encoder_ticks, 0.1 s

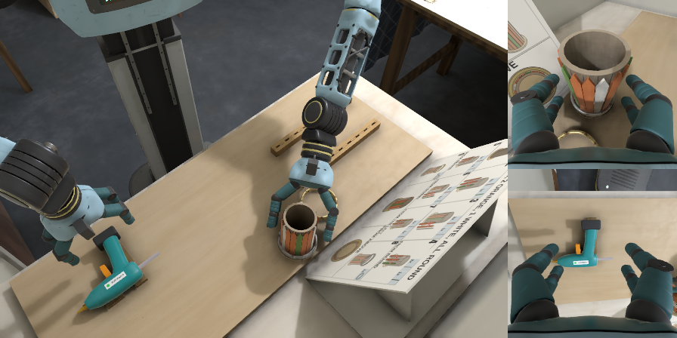R joints 66 46 -63 91 -99 103 117, 488 -229 153, -14 5 -99, -25 97 8, 91, tips 19 -54 131, 19 53 131, -19 53 131, -19 -54 131. L joints 81 44 -120 90 134 10 42, 599 110 60, 65 -58 -50, -67 -75 0, 91, tips 19 54 131, 19 -54 131, -19 -54 131, -19 54 131. Torso joints 756. Base. Camera 893 -107 777, -52 23 -82, 43 90 -3
2802,2569,1329,3088,923,3222,3381,91,19,-54,131,19,53,131,-19,53,131,-19,-54,131,2965,2548,682,3075,3578,2163,2526,91,19,54,131,19,-54,131,-19,-54,131,-19,54,131,756,0,0,2048

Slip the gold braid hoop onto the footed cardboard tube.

2802,2569,1329,3088,923,3222,3382,91,19,-54,131,19,54,131,-19,54,131,-19,-54,131,3044,2651,615,3203,3598,2176,2494,92,19,54,131,19,-54,131,-19,-54,131,-19,53,131,756,0,0,2048
